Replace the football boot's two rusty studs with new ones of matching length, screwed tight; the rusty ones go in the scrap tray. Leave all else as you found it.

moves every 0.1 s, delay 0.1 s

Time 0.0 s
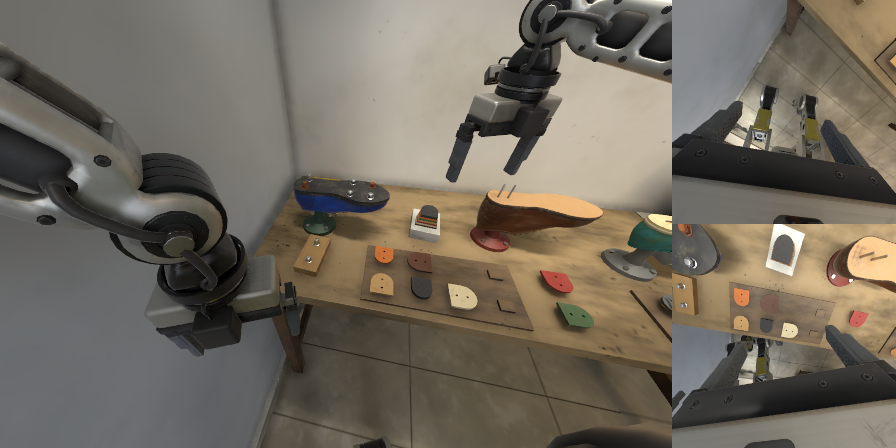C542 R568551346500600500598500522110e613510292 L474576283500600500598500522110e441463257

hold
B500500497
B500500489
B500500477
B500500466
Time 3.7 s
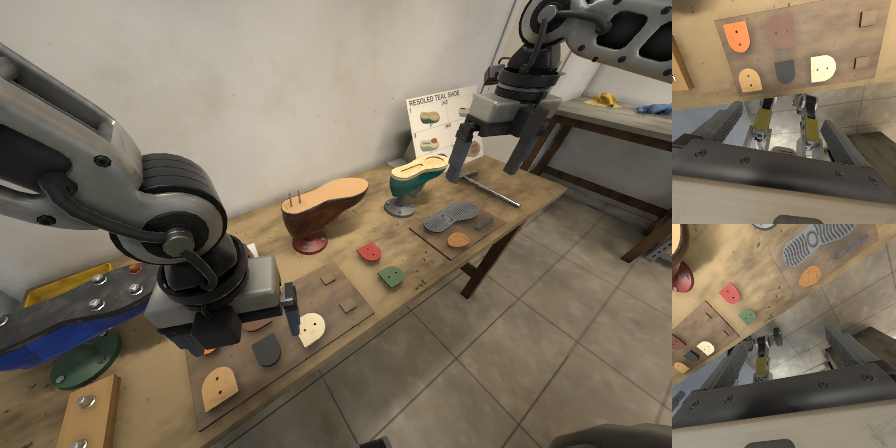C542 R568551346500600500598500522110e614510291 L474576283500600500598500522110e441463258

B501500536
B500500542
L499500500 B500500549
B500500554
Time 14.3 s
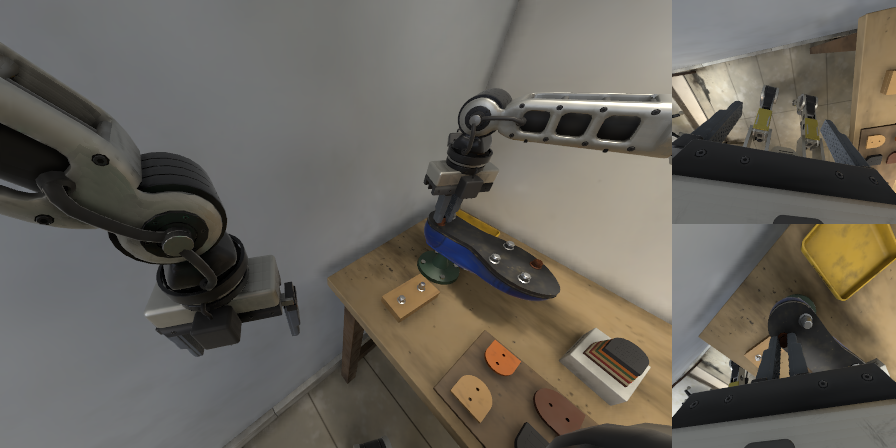C542 R560579348500600501598500519012e610516297 L474576283500600500598500522110e441463257

hold
R500504500500498500500
hold
hold
R500504500500499500512
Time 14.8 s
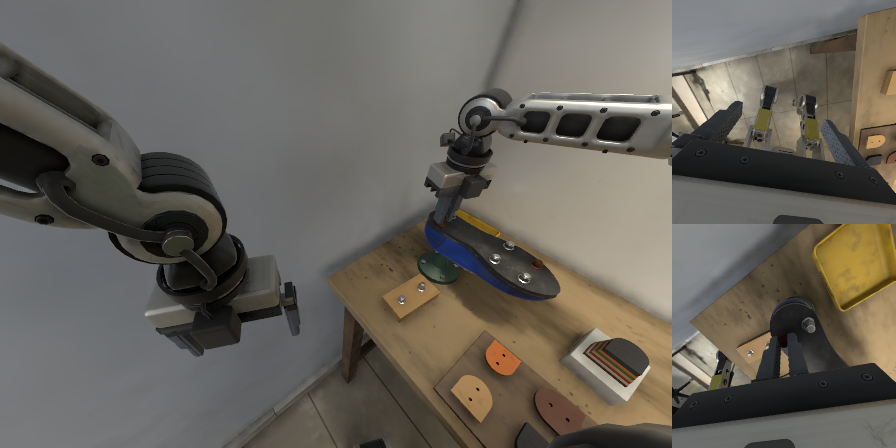C542 R560579348500600501596500529012e610516297 L474576283500600500598500522110e441463257

hold
hold
hold
R499499499500513500500
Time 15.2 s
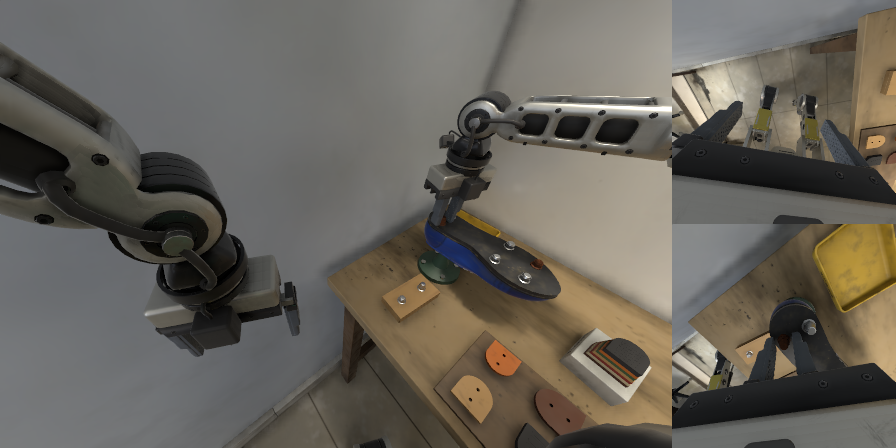C542 R560580348500600500595500530024e610517297 L474576283500600500598500522110e441463257

R499500500500537500500e499495500
R500500500500554500500
R500499500500560500500
R500500500500561500500
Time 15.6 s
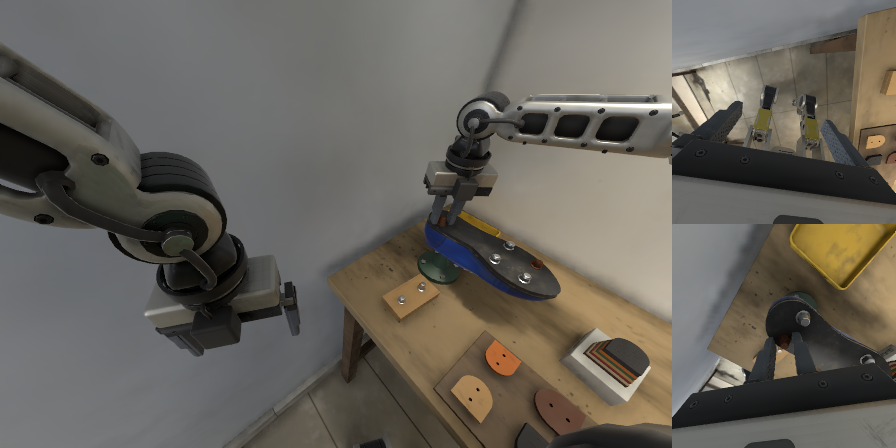C542 R560580348501600500599500484024e610516297 L474576283500600500598500522110e441463257

R500501500500561500500e500496499
R500500500500560500500
R500499500501560500500
R500500500501560500500
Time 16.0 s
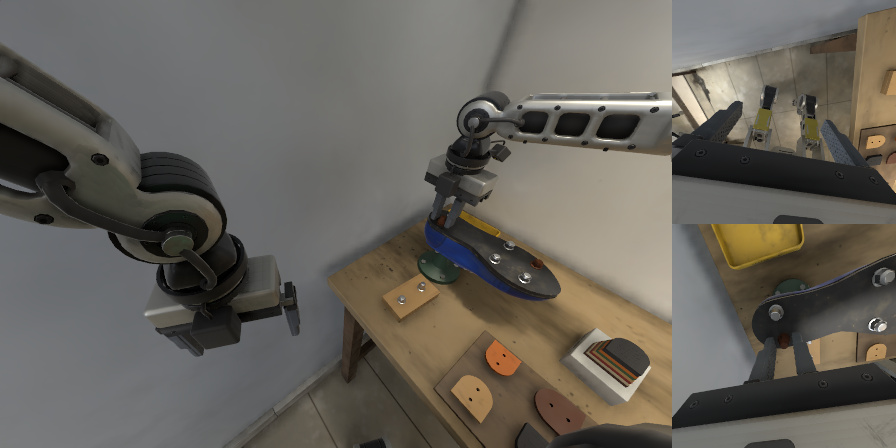C542 R560580348500600500549500413024e610515297 L474576283500600500598500522110e441463257

R500501500500561500500e500498500
R500500500500561500500
R500500500500560500500
R500500500500560500500e499497500
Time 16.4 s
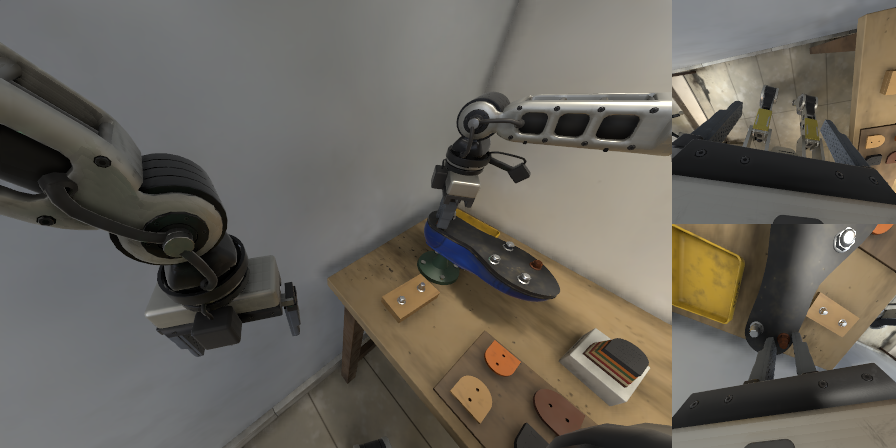C542 R560581348500600500463500407024e610515297 L474576283500600500598500522110e441463257

R500500500500560500500
R500500500500560500500
R500500500500561500500e499496500
R500500500500561499500
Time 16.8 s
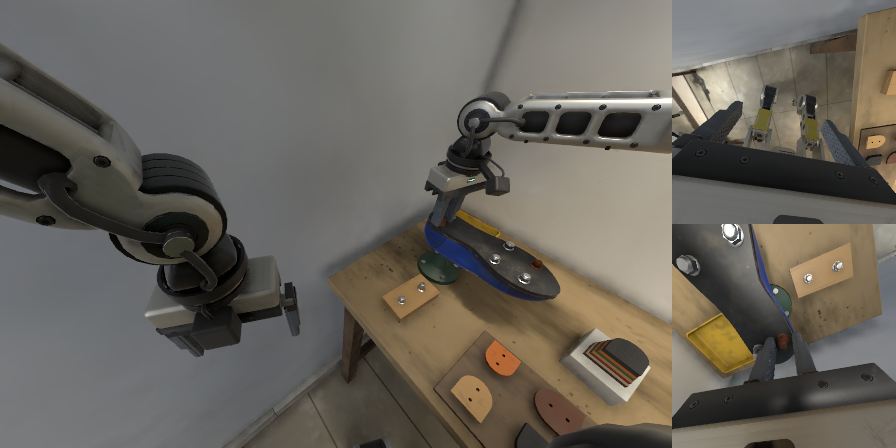C542 R560581348500600500405499470024e610514297 L474576283500600500598500522110e441463257

R500500500500560499500
R500500500500560500500
R500500500500560500500e499497500
R500500500500560500500
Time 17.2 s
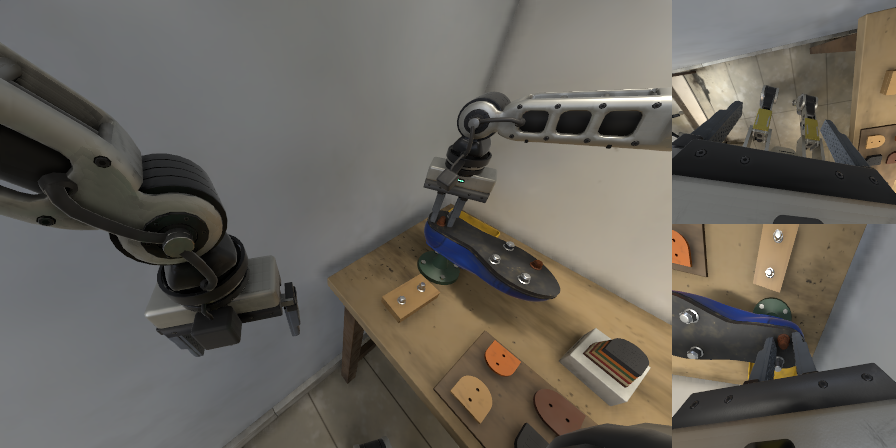C542 R560581348500600500417500556024e609513297 L474576283500600500598500522110e441463257

R500500500500561499500
R500500500500557499500e498494500
R500500500500550500500
R500500500501535500476
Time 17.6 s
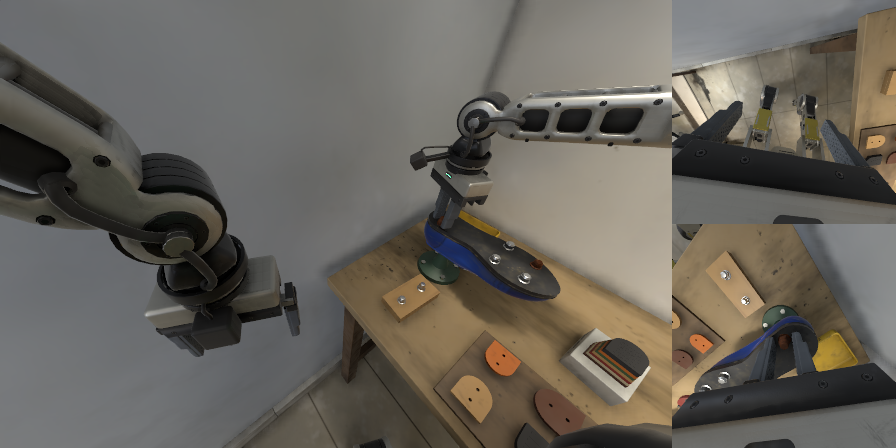C542 R560581348500600500490500599024e609511297 L474576283500600500598500522110e441463257

R500500500500517500500
R500500500
hold
R500500500500486500500
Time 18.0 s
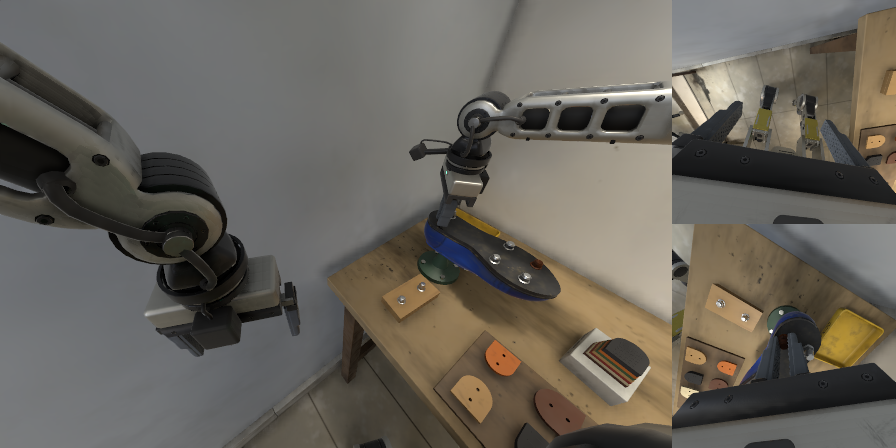C542 R560580348500600500522500597013e608510297 L474576283500600500598500522110e441463257

R500500500500463500500
R500500500500446500500
R500500500500440500500e500500500
R500500500500440500500
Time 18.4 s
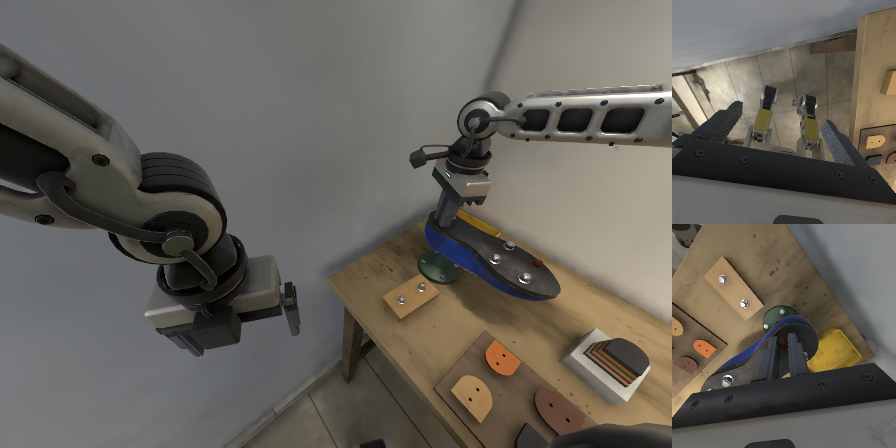C542 R560580348500600500476500597013e609511297 L474576283500600500598500522110e441463257

R500500500500440500500
R500500501500439500500
R500500501500439500500
R500500500500440500500e499500501
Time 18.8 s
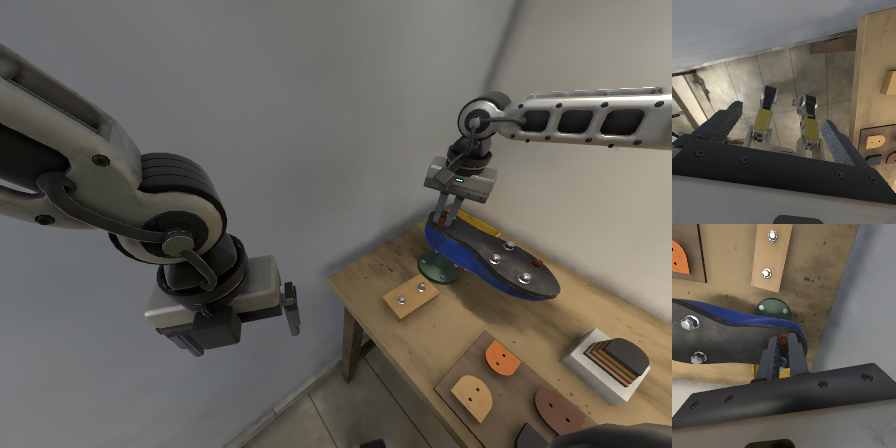C542 R560580348500600500409500542013e609512297 L474576283500600500598500522110e441463257

R500500500500440500500
R500500500499439500500
R500500500499439500500
R500500500500440500500
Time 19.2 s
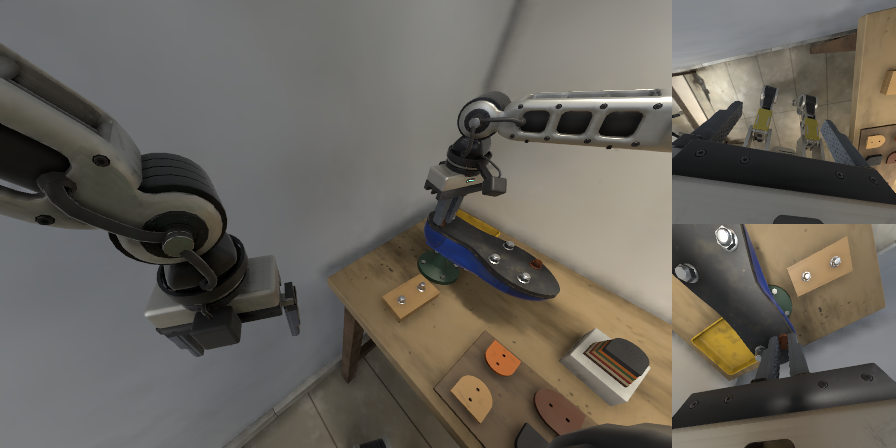C542 R560580348500600500410500456013e609513297 L474576283500600500598500522110e441463257

R500500500500440501500e500500500
R499500500500440501500
R499500500500439500500
R500500500500439500500
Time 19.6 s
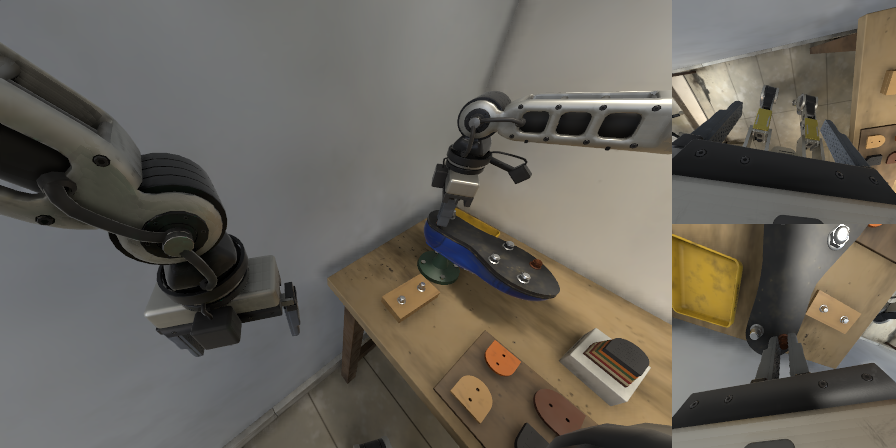C542 R560580348500600500478500402013e610514297 L474576283500600500598500522110e441463257

R500500500499440500500e500500500
R500500500499440500500
R500500499500440500500
R500500499500440500500
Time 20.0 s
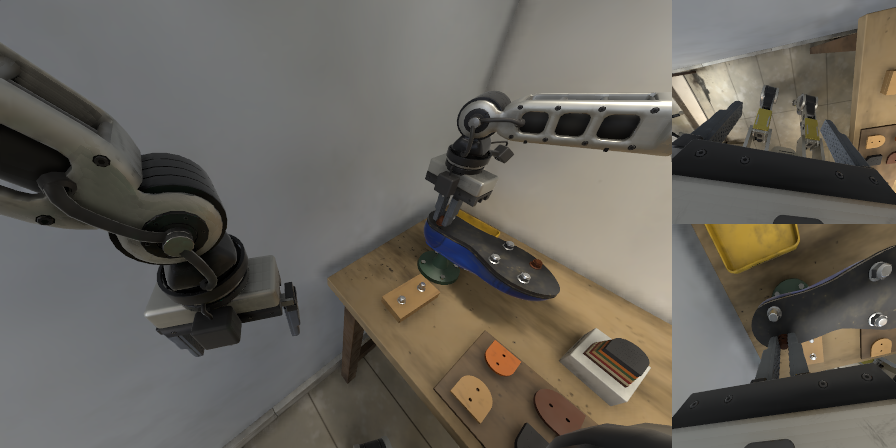C542 R560580348500600500562500422013e610515297 L474576283500600500598500522110e441463257

R500500499499439500500e500500500
R500500499499443500500
R500500499499450500500
R500500499499464500500
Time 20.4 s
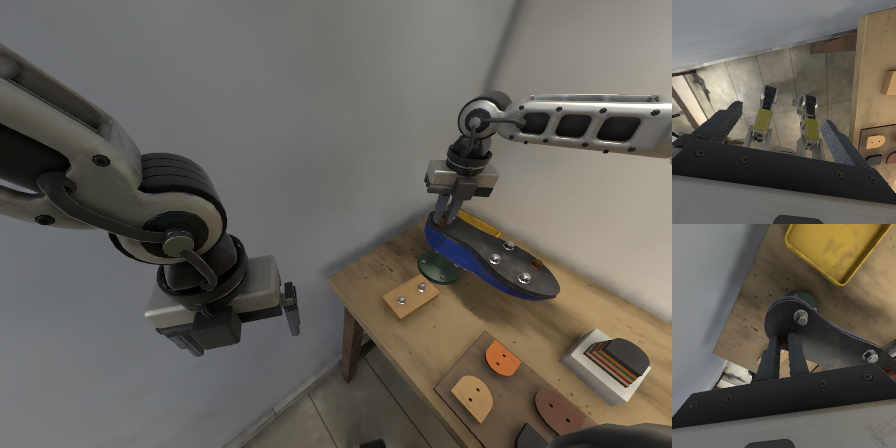C542 R560580348500600501600500498013e610516297 L474576283500600500598500522110e441463257

R500500499500483500500
hold
hold
R500500499499500499511
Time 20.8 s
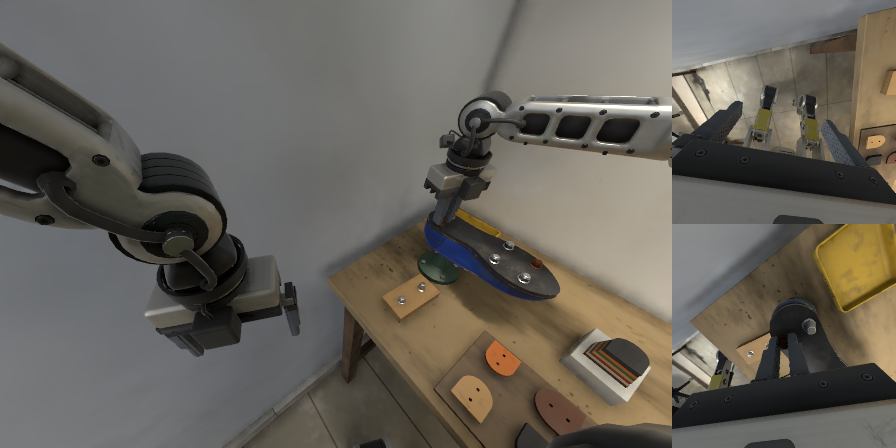C542 R560580348500600501595500530013e610517297 L474576283500600500598500522110e441463257

hold
hold
hold
R500500500500505500500
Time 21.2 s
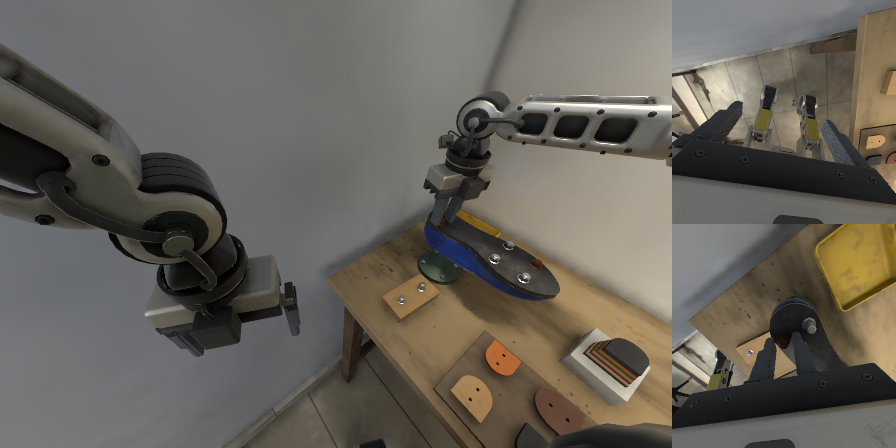C542 R560580348500600500595500530024e610516297 L474576283500600500598500522110e441463257

R500500500501525500500
R500500500501547500500e500496499
R500500500500558500500
R500499501500560500500
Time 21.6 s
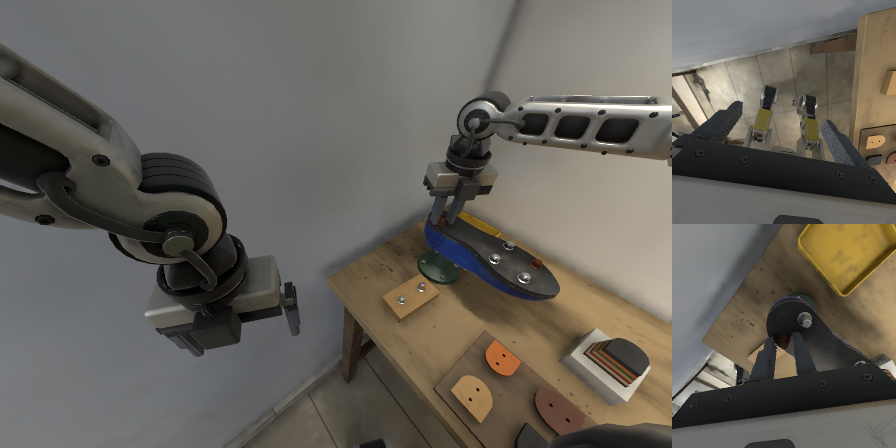C542 R560580348500600500600500495024e610516297 L474576283500600500598500522110e441463257

R500500500500561500500
R500500500500561500500e500496499
R501500500500560500500
R500500500501560500500
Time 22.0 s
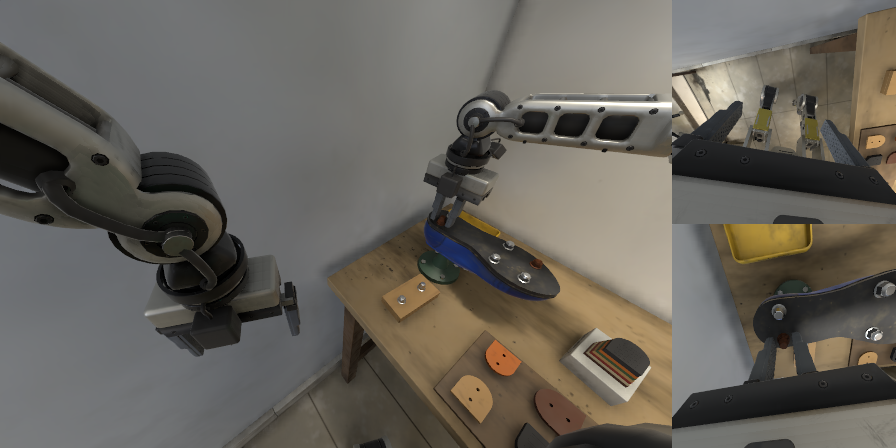C542 R560580348500600500558499419024e610515297 L474576283500600500598500522110e441463257

R500500500501560500500
R500500500500560500500e499496500
R500500500500561500500
R500500500500561500500
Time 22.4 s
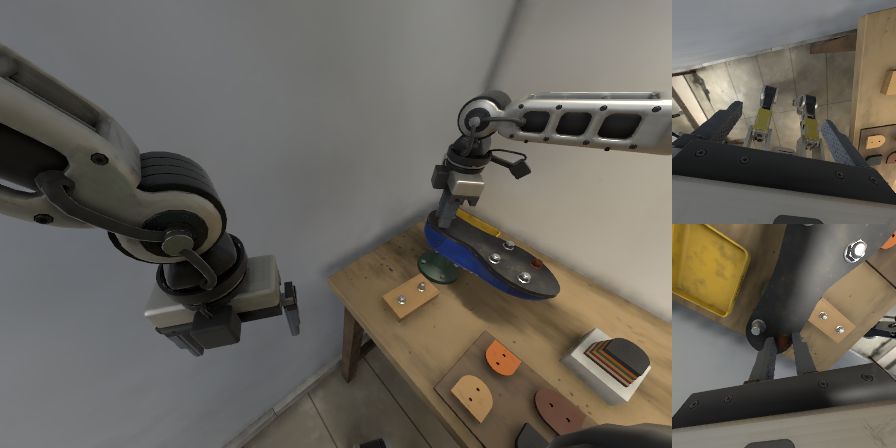C542 R560580348500600500474500403024e610514297 L474576283500600500598500522110e441463257

R500500500500560500500
R500500500500560500500e499496500
R500500500500561499500
R500500500500561499500
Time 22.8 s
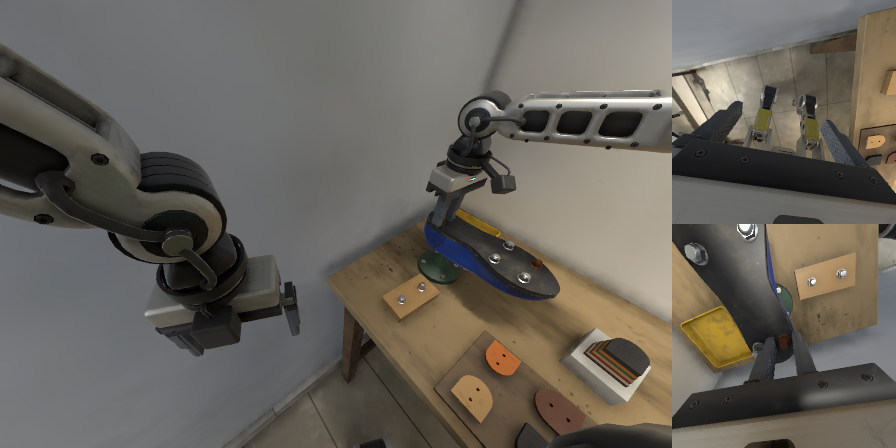C542 R560580348500600500408499460024e609513297 L474576283500600500598500522110e441463257

R500500500500560500500
R500500500501560500500e499496500
R500500500500560500500
R500500500500560500500
